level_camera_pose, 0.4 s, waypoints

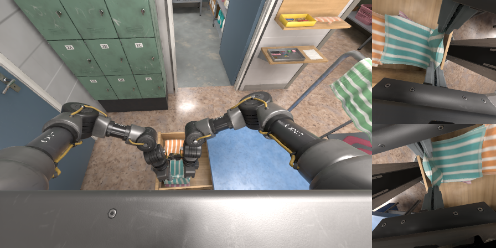R 4 750 158, -10 95 -31, -6 30 95, 3. L -82 765 149, 24 93 -27, 6 -29 -95, 2. Base. Head 0 58. Camera 1625, 0 85 53, 100 0 0
R501688289490595469494530595003 L479691287524593473506471405002 B500500500 E500500

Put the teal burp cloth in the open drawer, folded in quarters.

R500700301488592462494538592003 L479702297523591465507463407003
